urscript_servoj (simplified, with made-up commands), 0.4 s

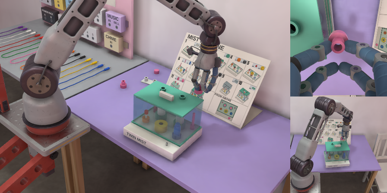R joints 41 30 92 0 57 -41, 739 -389 968, 0 0 -100, 100 -1 0, 14, tips 18 -15 147, 18 15 147, -18 7 145, -18 -8 144. Torso joints 363. Base. Camera -274 -971 1634, 64 55 -53, 66 -75 3
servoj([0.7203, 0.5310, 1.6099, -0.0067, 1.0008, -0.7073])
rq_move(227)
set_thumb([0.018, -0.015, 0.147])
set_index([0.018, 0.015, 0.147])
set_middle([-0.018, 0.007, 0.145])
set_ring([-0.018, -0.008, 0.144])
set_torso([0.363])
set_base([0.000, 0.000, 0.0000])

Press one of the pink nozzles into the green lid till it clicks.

servoj([0.7764, 0.3787, 1.8188, -0.0081, 0.9500, -0.7616])
rq_move(255)
set_thumb([0.018, -0.008, 0.145])
set_index([0.018, 0.003, 0.142])
set_middle([-0.018, 0.005, 0.143])
set_ring([-0.018, -0.005, 0.143])
